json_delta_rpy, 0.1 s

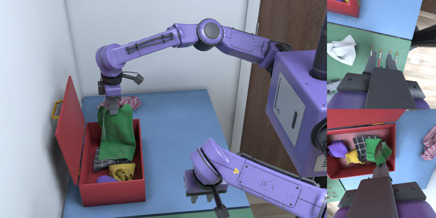R 671 -157 194, 6 -8 -99, 11 -99 9, 3. L 431 246 188, 1 -37 -93, -100 -3 0, 30. Base. Camera 560 856 890, -5 -82 -57, -100 7 -2

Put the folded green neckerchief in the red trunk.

{"right": {"position": {"x": 1.1, "y": -5.2, "z": -7.3}, "rotation": {"roll": -1.0, "pitch": 0.0, "yaw": -0.3}, "grip": 0.00}}
